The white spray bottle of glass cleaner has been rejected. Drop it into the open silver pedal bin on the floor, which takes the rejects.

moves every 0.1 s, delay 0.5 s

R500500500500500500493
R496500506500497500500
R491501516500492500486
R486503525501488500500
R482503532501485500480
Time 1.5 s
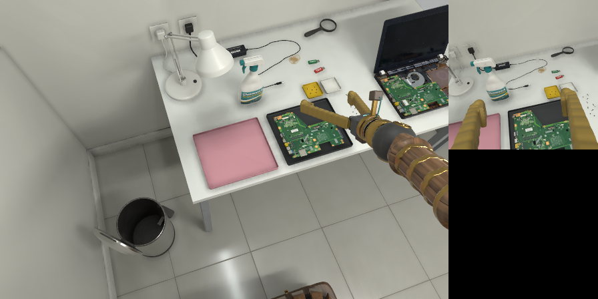C563 R582722405480560577597503523140

R480503535501483500500
R480503535501482500487
R481503535501482500500
R481503534501482501489
R480503533501482501500
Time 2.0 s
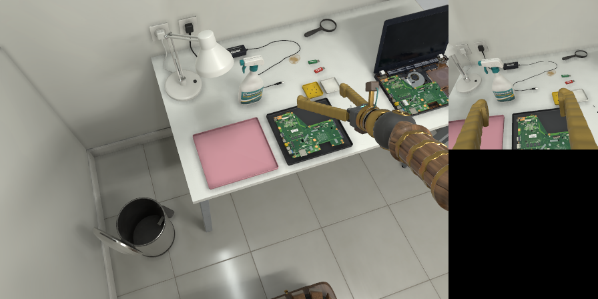C563 R577723416468560573592502539124

R480502532501482501494
R480503531501482501500
R480504531501482501500
R480504530502482501500
R480504529502482501500
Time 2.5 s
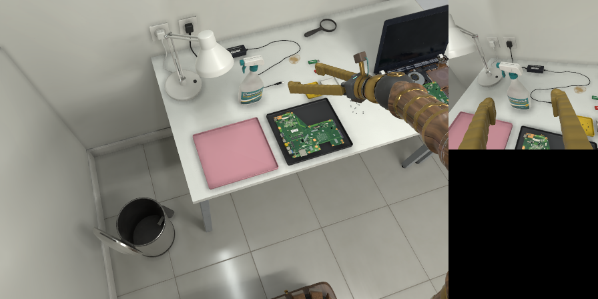C563 R566725435446560558574502567104

R480504528501483501500
R480505527501483501500
R482505524502485502500
R485504519501488502500
R491502511501492502500
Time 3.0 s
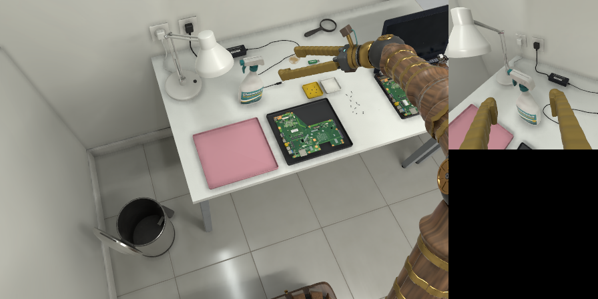C563 R555727452429560537546501589101

hold
R500499501
hold
hold
hold
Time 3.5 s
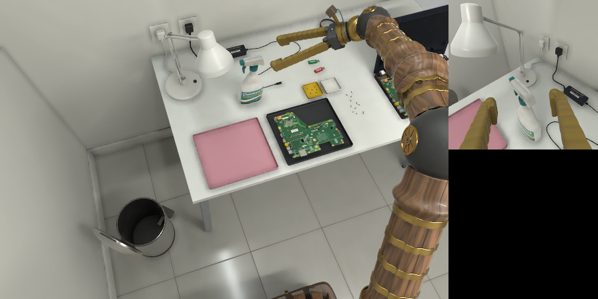C563 R546729463422559518522500597101

hold
R500499500
hold
hold
R498500500
R492504501
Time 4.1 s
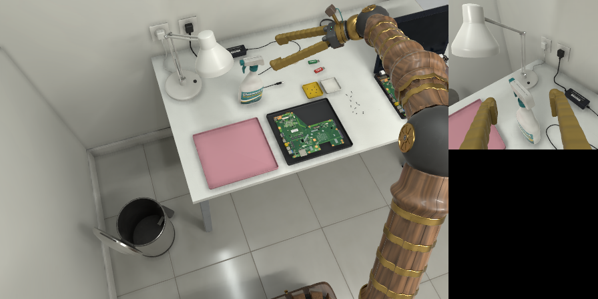C563 R546729463421558518522500597101

R486510502
R479515503
R475517503500500500491
R474518504
R476517504500500500484
R479515504
R482512503500500500480
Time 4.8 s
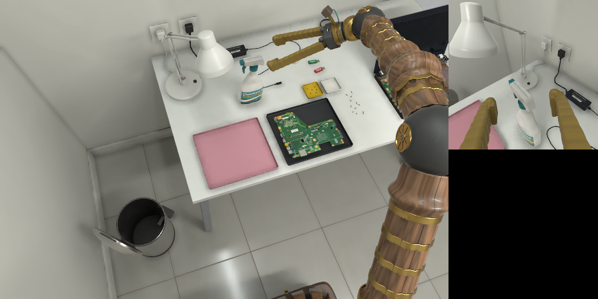C563 R542732464421559518522500597101

R487509503
R491507502
R495504501
hold
hold
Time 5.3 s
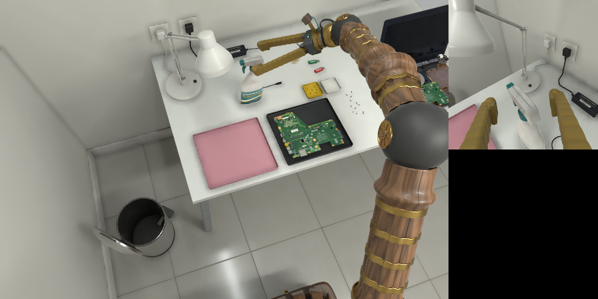C563 R529741466421559518522500598095

R500499500500500500460
R500499500500500500460
R500500500500500500460
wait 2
R500499500500500500460
R500499500500500500460
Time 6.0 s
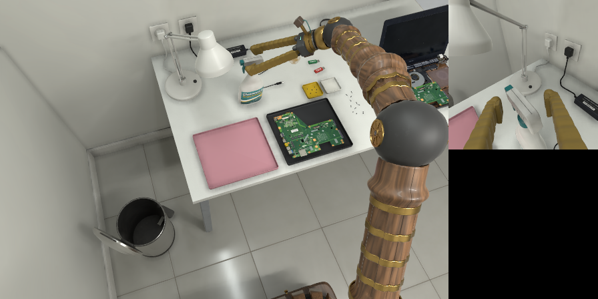C563 R526744467421559518522500598081

R500500499500500500460
R500500499500500500460
R500500500500500500490
R500500500500501500466
hold
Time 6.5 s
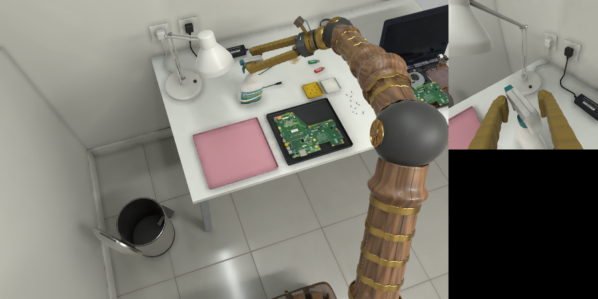C563 R526743467421559518522500598051

hold
hold
hold
hold
hold
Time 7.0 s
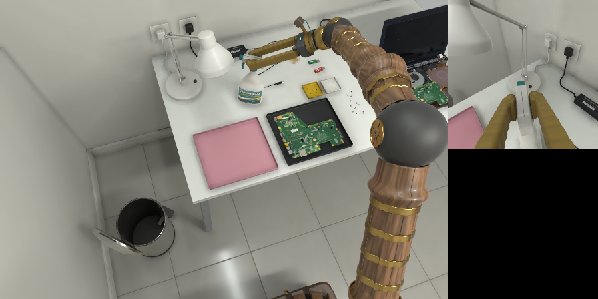C563 R526744467421559519523500597024

hold
R500490497
R501479494
R504467488
R506459481501500500500
R508457473
R509459465500499500500
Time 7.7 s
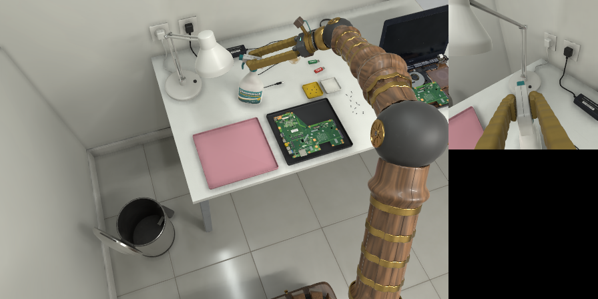C563 R526744467421559519523500597023

R508464458500498500500
R505469453500497500500
R498476450500496499500
R489481449500496499500
R478486452500497499500
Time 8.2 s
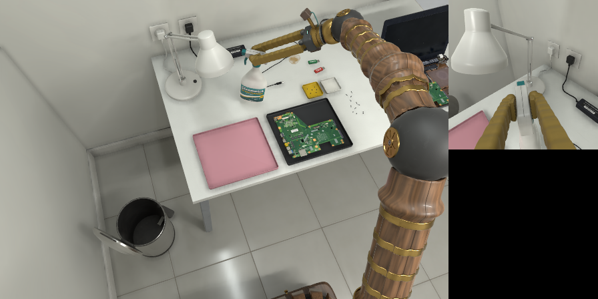C563 R528725456421558519523500597023

R471492455500497499500
R463497460499496499500
R458499465499497500500
R455502469499497500500
R454503472
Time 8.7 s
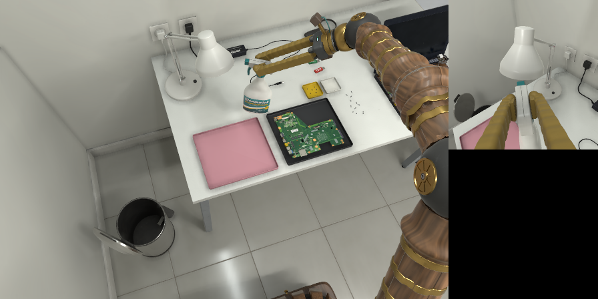C563 R526712430420559516519500598023

R452506475
R451507476500499499500
R451508477
R452510478499499500500
R452511479
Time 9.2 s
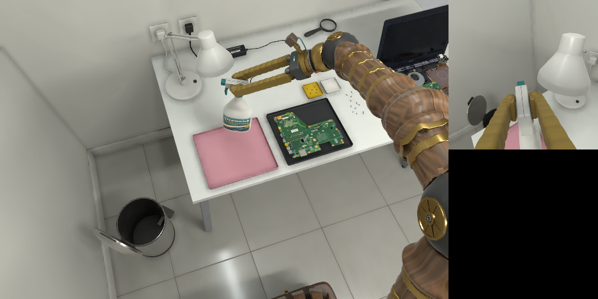C563 R504713410420559512515500599023

R451512479
R451514479
R452515479
R453517479
R454519479
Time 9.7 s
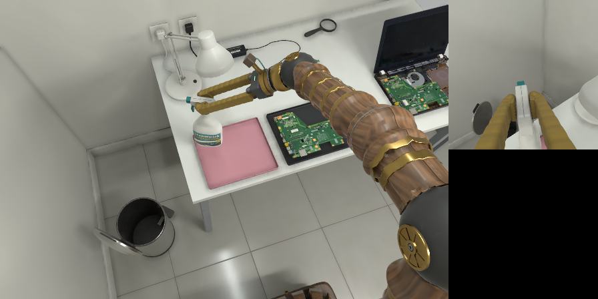C563 R476718398420559511514500599023

R455521479499500499500
R456522479
R457525479499501499500
R458528479
R460530479499501500500
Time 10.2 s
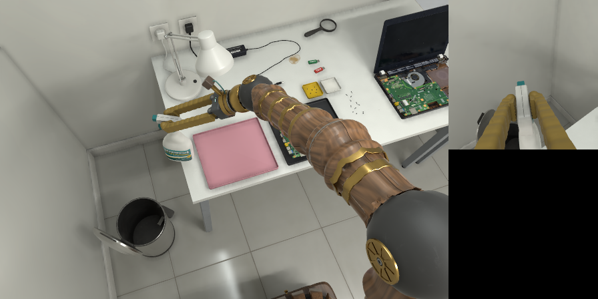C563 R450727386420559511514499599023

R462533480499501500500
R465536481499502499500
R467538481499502499500
R470541482499502499500
R472544484499502500500
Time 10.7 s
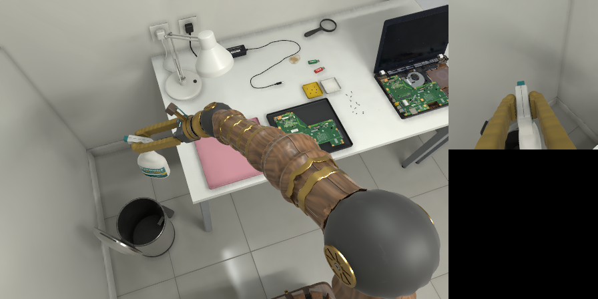C563 R426742375421560512515499599023

R475546485499502500500
R479548486499503499500
R481550487499503498500
R484551488499503499500
R486552490499504499500
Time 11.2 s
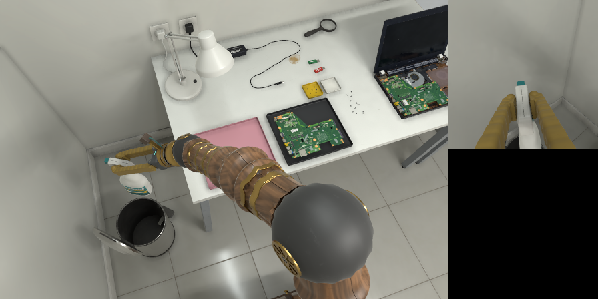C563 R407763365421560516519499598023

R488552491499504499500
R491553492499504499500
R493552492499504499500
R495547494499505499500
R496539496499504499500
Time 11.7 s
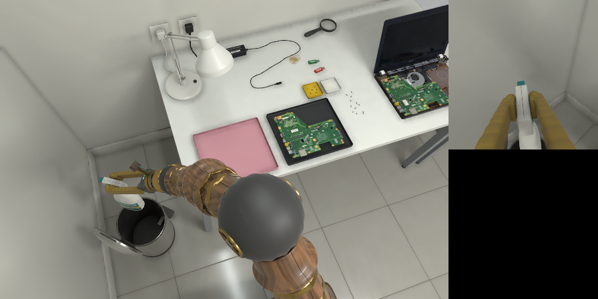C563 R396791358422560521525499597023

R498530497499503499500
R499522498
R500510499499501499500
hold
R501497500
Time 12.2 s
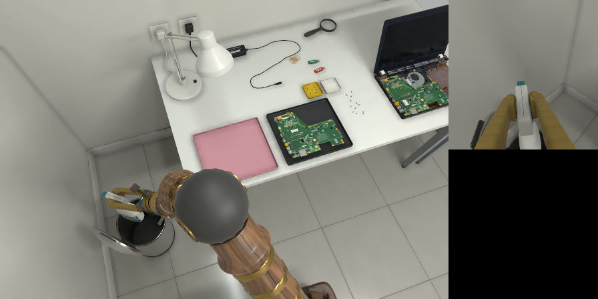C563 R392818354425560527533498595023

hold
R501500500
R500509500
R499520500500501500500
R499531499
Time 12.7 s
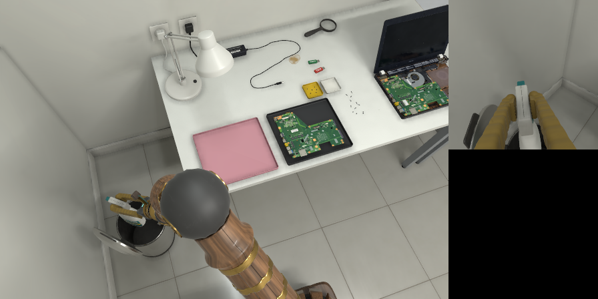C563 R391827353426561528535499594023

R500539499499502499500
R500546499
R500550498499501499500
R501552498499501499500
R501552499
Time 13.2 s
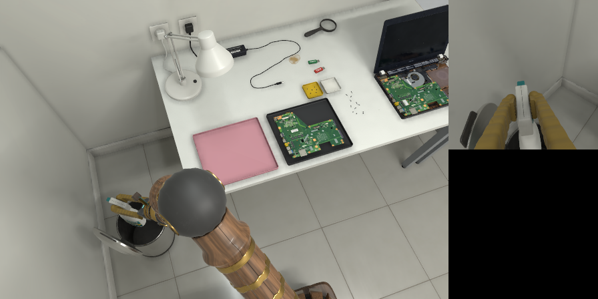C563 R391833354426560529536498593023

R501552500
R502552500
R501551500
R501551499
R501549499
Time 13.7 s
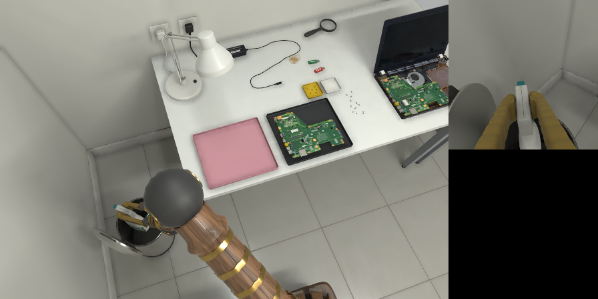C563 R390861353426560531538499593023

R502545499499499499500
R501538500
R501532500
R501523499
R501516499
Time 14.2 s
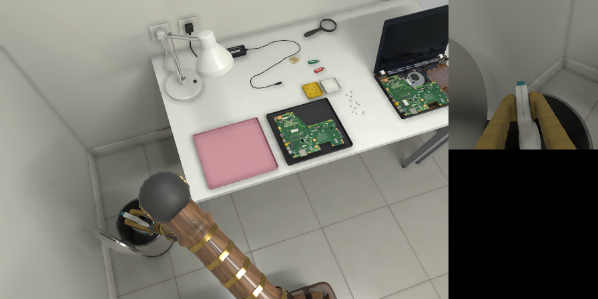C563 R390890353426560531538499593023

R500506500
hold
hold
R501500500500500500527
R501500500
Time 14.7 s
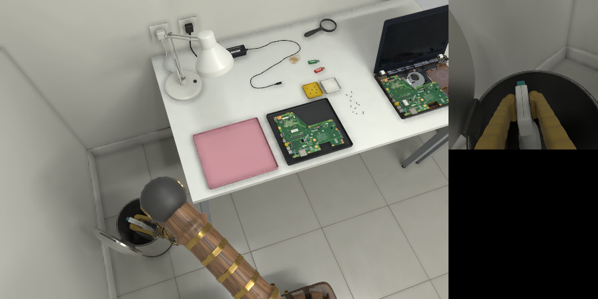C563 R390909353426561530537499593023

hold
hold
hold
hold
R500500499
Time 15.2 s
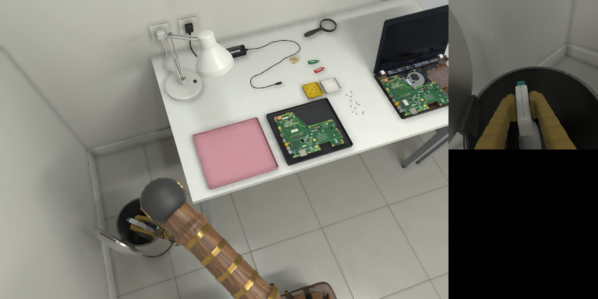C563 R390911354427561530537499593023

hold
R500498500
R500488500
R500476500
R500464500500500500503
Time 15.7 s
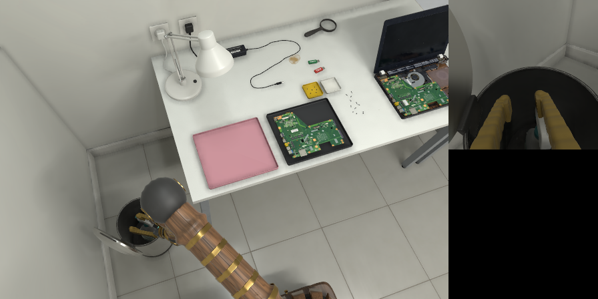C563 R390910353427561530537499593050

R500455500500500500504
R500449500
R499446500500499500512
R499445501
R500445500500500499522
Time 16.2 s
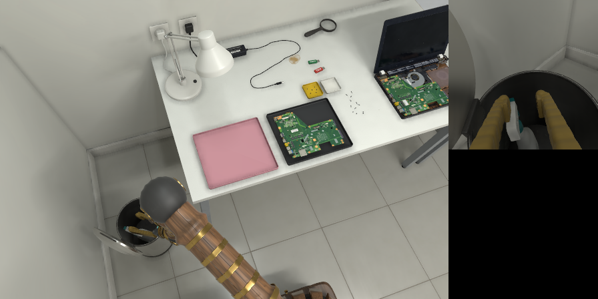C563 R390903353427561530537499593050

R500445500
R500447500499500500515
R500452500
R500458500500500500510
R500467500
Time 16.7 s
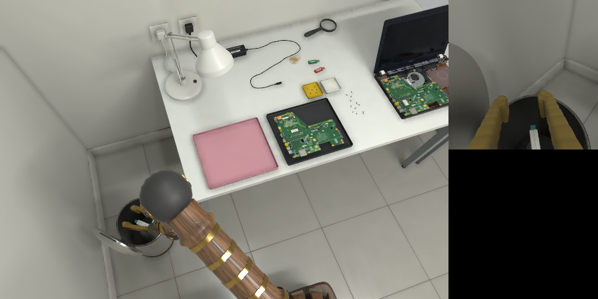C563 R390875353426561530537499593066

R499476500
R500487500
R500496500
hold
hold
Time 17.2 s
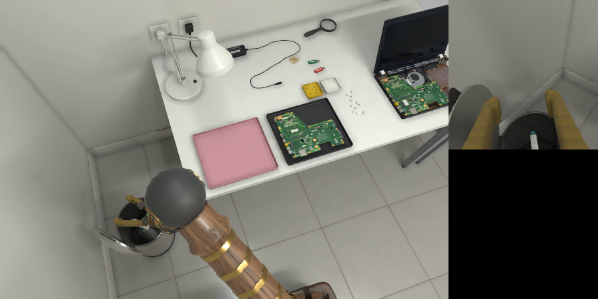C563 R390849353427561530537499593090

hold
hold
hold
hold
hold
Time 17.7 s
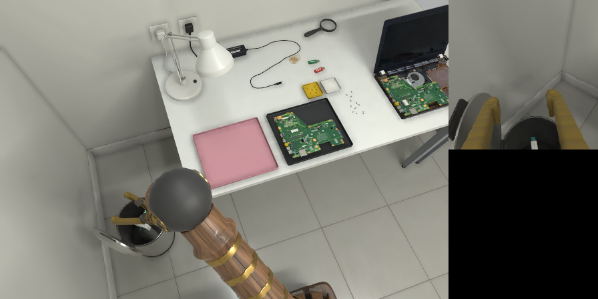C563 R390844353427561530537499593090

hold
hold
hold
hold
hold
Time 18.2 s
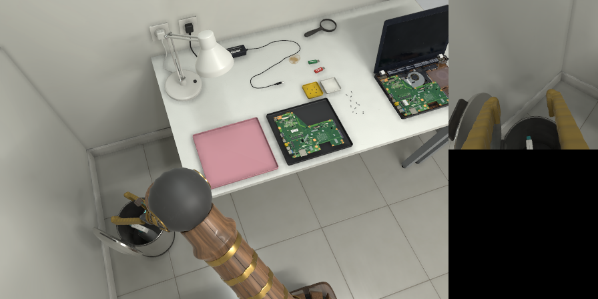C563 R390844353427561530537499593090

hold
hold
hold
hold
hold
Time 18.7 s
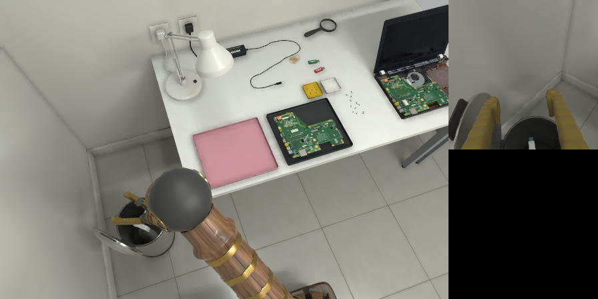C563 R390844353427561530537499593090

hold
hold
hold
hold
hold
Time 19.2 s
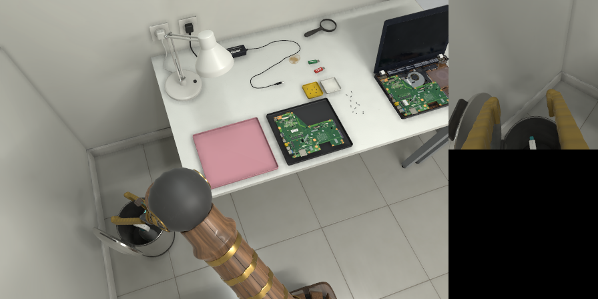C563 R390844353427561530537499593090

hold
hold
hold
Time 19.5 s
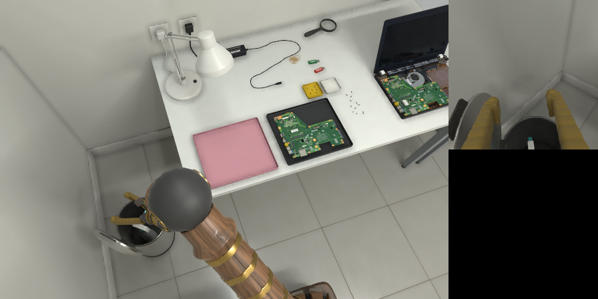C563 R390844353427561530537499593090

hold
hold
hold
hold
hold
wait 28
done
